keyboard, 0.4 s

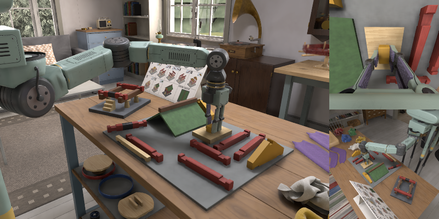R 178 404 863, 0 100 0, 64 0 -77, 25. Base. Camera 1253, 0 37 93, 100 0 0

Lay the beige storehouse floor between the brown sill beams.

> r23 x11
